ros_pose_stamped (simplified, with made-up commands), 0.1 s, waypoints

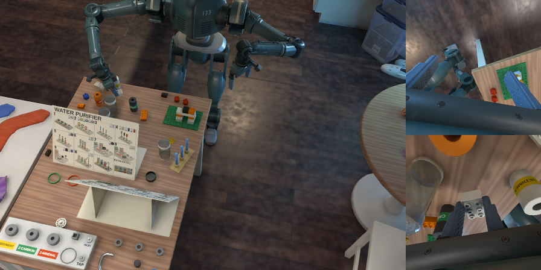R 416 -358 76, -8 27 -96, -86 -50 -7, 31. L 347 277 242, 0 0 -100, 83 -56 0, 110. Base. Camera 1658 308 1567, -58 -9 -81, -20 98 4
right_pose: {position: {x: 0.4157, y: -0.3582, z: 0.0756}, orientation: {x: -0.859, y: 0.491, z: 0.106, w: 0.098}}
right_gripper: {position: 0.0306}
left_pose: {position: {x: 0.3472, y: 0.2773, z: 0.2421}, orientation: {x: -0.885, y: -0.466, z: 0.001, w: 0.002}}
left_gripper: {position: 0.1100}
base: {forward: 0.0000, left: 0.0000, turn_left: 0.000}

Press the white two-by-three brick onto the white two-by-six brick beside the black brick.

right_pose: {position: {x: 0.3928, y: -0.2880, z: 0.0925}, orientation: {x: -0.956, y: 0.279, z: 0.061, w: 0.068}}
right_gripper: {position: 0.0002}
left_pose: {position: {x: 0.3463, y: 0.2765, z: 0.2425}, orientation: {x: -0.882, y: -0.471, z: 0.001, w: 0.001}}
base: {forward: -0.0001, left: 0.0002, turn_left: 0.000}
